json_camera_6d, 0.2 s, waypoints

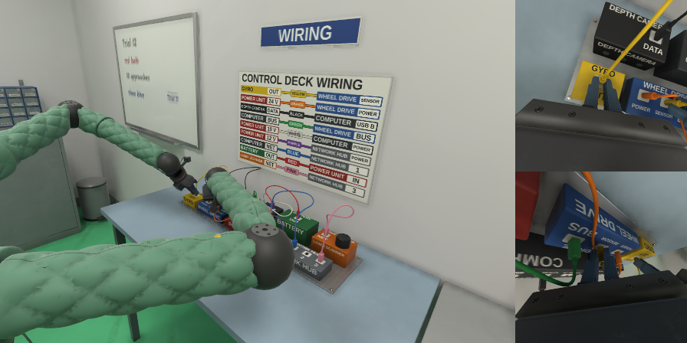R -173 131 1147, -15 50 86, -98 4 -19, 11. L -287 93 1240, 33 59 73, 80 23 -55, 10. Base. Camera 587, 4 -94 -34
{"right": {"position": [-0.173, 0.131, 1.147], "rotation": [0.123, 0.868, -0.481, -0.982, 0.035, -0.187], "gripper": 0.011}, "left": {"position": [-0.287, 0.093, 1.240], "rotation": [0.500, -0.769, 0.398, 0.800, 0.233, -0.553], "gripper": 0.010}, "base": [0.000, 0.000, 0.000]}

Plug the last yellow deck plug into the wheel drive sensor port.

{"right": {"position": [-0.173, 0.133, 1.148], "rotation": [0.123, 0.870, -0.477, -0.982, 0.036, -0.187], "gripper": 0.026}, "left": {"position": [-0.287, 0.094, 1.240], "rotation": [0.498, -0.773, 0.391, 0.800, 0.236, -0.552], "gripper": 0.025}, "base": [0.000, 0.000, 0.000]}
